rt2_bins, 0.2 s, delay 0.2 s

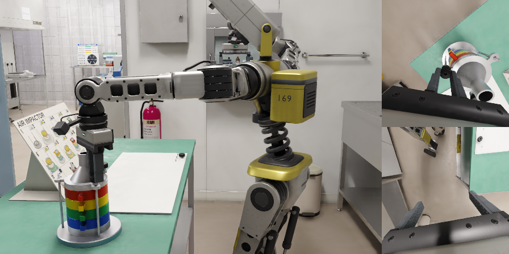R 329 -330 372, 0 0 -100, 79 61 0, 110. L 191 669 180, 0 0 -100, 94 -35 0, 24. Base. Camera -503 1298 496, 54 -82 -21, -84 -55 -1

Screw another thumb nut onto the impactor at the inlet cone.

0 128 128 128 128 128 128 0 128 128 128 128 127 43 223 128 128 128
